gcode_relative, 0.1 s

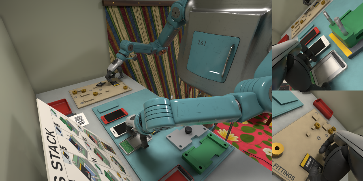R 404 -402 34, 0 0 -100, 100 -1 0, 25, tips 16 19 106, 17 75 108, 6 43 74. L 549 35 22, 0 0 -100, -5 100 0, 40, tips 15 -9 117, 15 -85 117, 6 -43 74. Base. Camera 752 323 443, -49 -70 -52, -82 57 0

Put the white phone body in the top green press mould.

T1 G91 G1 X0.0 Y0.0 Z0.0 A0.0 B0.0 C0.0 S24.7
T2 G91 G1 X-0.1 Y0.0 Z-1.9 A0.0 B0.0 C0.0 S37.5
T2 M100 (thumb) 0.0 -1.5 0.0
T2 M100 (index) 0.0 2.6 -0.5
